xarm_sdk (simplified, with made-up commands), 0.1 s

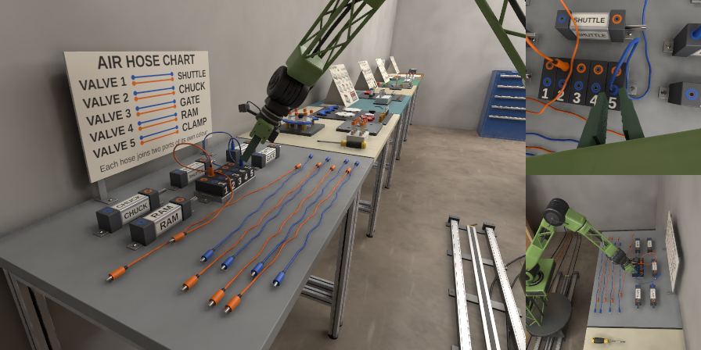R 907 -61 65, 48 16 -86, 32 -95 0, 19. Base. Camera 472 704 371, 41 -83 -37, -90 -44 1
arm.set_servo_cartesian([907.3, -61.3, 65.3, -179.8, -30.2, 18.6])
arm.set_gripper_position(159)
base.move(0.0, 0.0, 0.0)

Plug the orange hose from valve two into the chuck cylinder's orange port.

arm.set_servo_cartesian([893.5, -62.6, 99.4, -179.9, -29.2, 17.7])
base.move(0.0, -0.1, 0.0)
